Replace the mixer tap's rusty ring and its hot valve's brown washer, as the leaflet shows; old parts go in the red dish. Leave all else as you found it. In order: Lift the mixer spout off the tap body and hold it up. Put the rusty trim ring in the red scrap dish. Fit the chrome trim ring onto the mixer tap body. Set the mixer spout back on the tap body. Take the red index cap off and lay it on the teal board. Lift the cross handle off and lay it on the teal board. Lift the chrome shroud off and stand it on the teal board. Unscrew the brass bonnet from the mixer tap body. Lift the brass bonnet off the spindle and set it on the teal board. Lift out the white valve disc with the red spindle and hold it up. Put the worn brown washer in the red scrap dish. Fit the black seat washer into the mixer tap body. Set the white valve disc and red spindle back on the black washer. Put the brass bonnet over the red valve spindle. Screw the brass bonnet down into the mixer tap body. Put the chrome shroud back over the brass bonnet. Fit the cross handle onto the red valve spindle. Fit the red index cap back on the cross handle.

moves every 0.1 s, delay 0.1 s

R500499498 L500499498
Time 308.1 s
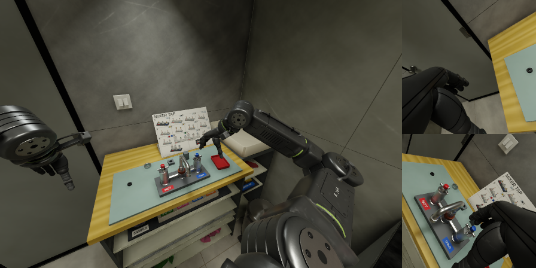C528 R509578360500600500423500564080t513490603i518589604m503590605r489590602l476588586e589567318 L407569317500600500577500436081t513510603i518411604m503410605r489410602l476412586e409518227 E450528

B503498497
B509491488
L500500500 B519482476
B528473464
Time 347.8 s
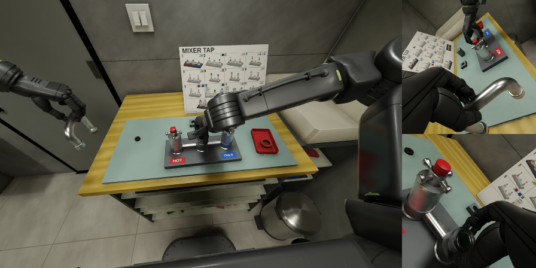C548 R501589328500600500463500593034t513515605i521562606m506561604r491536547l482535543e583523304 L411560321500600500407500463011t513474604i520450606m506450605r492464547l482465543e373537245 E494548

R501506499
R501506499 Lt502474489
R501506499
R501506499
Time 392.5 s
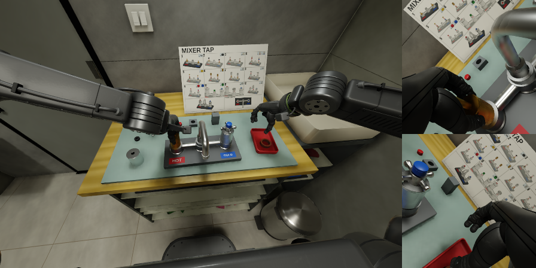C548 R552582335500600500462500592049t512508605i520570606m506570605r492534556l482533550e622541268 L477585325500600500497500400027t514482604i520443606m504442606r492465547l482465543e410507281 E494548

Lt501501500i500498500m500499500l500501501
Lt502501500i500498500m500499500
L500500499500502500500t501502500i499498500m500499500
L500500499500508500500t501505499i499495499m500496499e496500498
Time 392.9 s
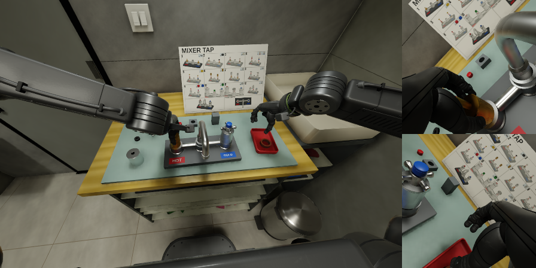C548 R552582335500600500462500592049t512508605i520570606m506570605r492534556l482533550e622541269 L477585324500600500502500400031t515483605i520440606m504439606r492466548l482466544e411507282 E494548

L499500499500526500500t499506500i500493500m501492499r500500503l501501503
L499499499500547500500t498504500i500495500m501494500
L498500498500560500500t498501500i500498500m501498500e462517482
L498499499500564499500r500500502l500500503
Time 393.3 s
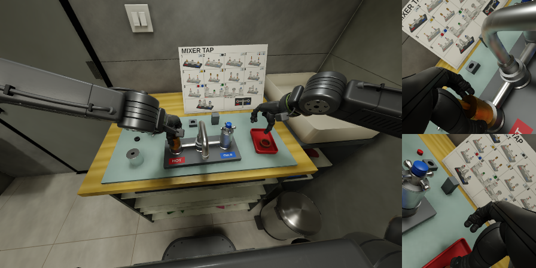C548 R552582335500600500462500592049t512508605i520570606m506570605r492534556l482533550e621541269 L477586324499600499470498404043t514489604i520434606m505432605r492466551l482467546e407509280 E494548

L499498500501563498500t499499500e470530494
L500497501501563498500r500500502
L500498501501563498500l500500502
L499499501501567498500r500500502
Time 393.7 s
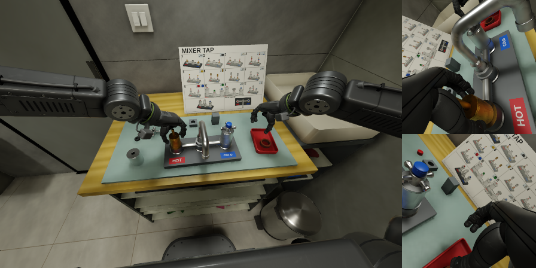C548 R552582335500600500462500592049t512508605i520570606m506570605r492534556l482533550e622541269 L477585324498600499416498446042t513488604i520434605m505434605r492466553l482467549e397517278 E494548

L499499499500571498500e506551528
L500498499500574497500r500500502
L501498498499571497500t500497500i500503500m500504500e530529534
L501498498499554497500t500495500i500505500m500505500
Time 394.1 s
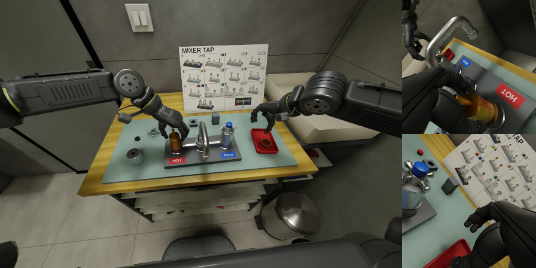C548 R552582335500600500462500592049t512508605i520570606m506570605r492534556l482533550e622541268 L477585325498600500402498520041t513488604i520434605m505434605r492466555l482467550e396533285 E494548

L501499498499534499500i500505500m500505500
L500499498500516500500t500496500i500506500m500505500
Lt500501500i500506500m500505500
L499500499i500506500m500505500
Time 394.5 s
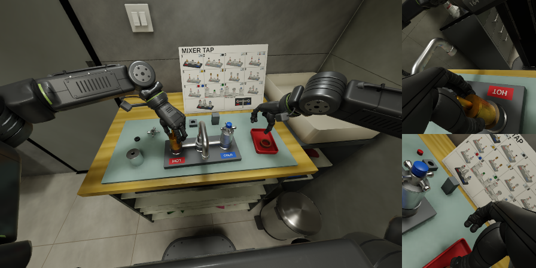C548 R552582335500600500462500592049t512508605i520570606m506570605r492534556l482533550e622541268 L477585324500600499417500556032t513485605i520440606m505440605r492466556l482467550e403538292 E494548

Lt500499500i500501500m500501500
Lt501485497i499506498m500505498r500500499l500500499
Lt502473492i499512496m499510495r500500497l500500498
L499500499500498500500t502471491i498514496m499513495l501500498
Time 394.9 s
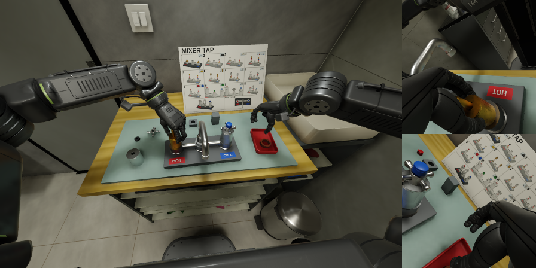C548 R552582335500600500462500592049t512508605i520570606m506570605r492534556l482533550e622541269 L477585324500600500417500556029t513484604i520442605m505442605r492466555l482467550e403538292 E494548

L499499499500495500500t502476493i498513496m500511496l501500498
L499499499501480500500t501479495i498511497m500510497r499500498l501499498
L499499499501459500500t501481495i499510497m500509497r499500498l500500498e477488479
L499499499501441500500t501483496r500500498l500500498
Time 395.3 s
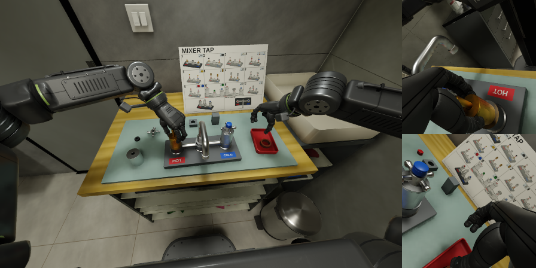C548 R552582335500600500462500592049t512508605i520570606m506570605r492534556l482533550e622541268 L477585324499600500412500547028t513483604i520442605m505442605r492466552l483467547e402538291 E494548

L499499499500431500500i499509498m500508497r500500498l500500498e475467467
L499499499500430499500t501484496r500500498
L499499499500433498500t501485497r500500498l500500498e500446473
L499499499501437498500r500499498l500499498e512443479
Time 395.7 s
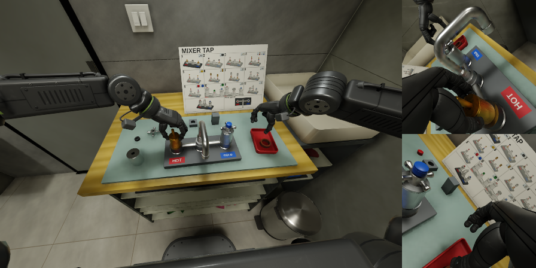C548 R552582335500600500462500592049t512508605i520570606m506570605r492534556l482533550e622541269 L477585325498600500403498475028t512482604i520442605m506441605r492466550l482467545e394529282 E494548

L499500498501439499500m499508498e514459489
L500499498501440499500t502485497i499508498e516479501
L500499498501437499500r500499499l500499499
L499499499501433499500t504487497
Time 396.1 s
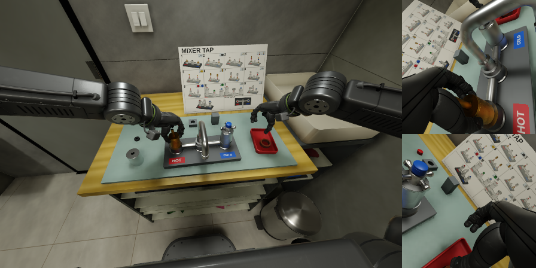C548 R552582335500600500462500592049t512508605i520570606m506570605r492534556l482533550e621541269 L477585324499600498440498420028t511482604i520442605m505441605r492465548l482466543e397515277 E494548

L500499499502441500500t502494499i499504499m500504499
L500499499502458500500t499500500i499500500m501500500r500501501l500501501
Lt499501500i500499500m500499500
L499499498501494500500t500501500i500498500m500498500e507496502
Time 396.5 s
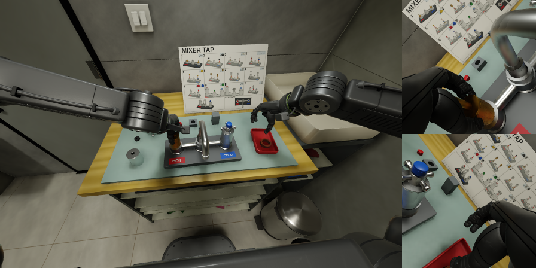C548 R552582335500600500462500592049t512508605i520570606m506570605r492534556l482533550e621541268 L477585325500600500495500400030t510484604i520441605m505440606r492465548l482465543e407511282 E494548

L499500498500516500500t501502500i500498500m500498500
L499500498499540500500t501503500i500497500m500497500
L499500499499557500500t501504500i500494500m500495500r500500502l501501502e463517482
L498500499500565500500i500495500m500496500r500500503l501502502
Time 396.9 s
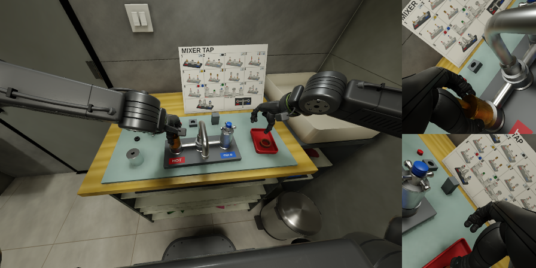C548 R552582335500600500462500592049t512508605i520570606m506570605r492534556l482533550e621541269 L477585324500600499475499403036t511486604i520438605m505437606r492466548l482466544e405512282 E494548

L498499500501566499500t501501500r500501503l501501504
L499498501502565498500r500500505e475539500
L500498502501565498500
L500498501501568498500l500500502
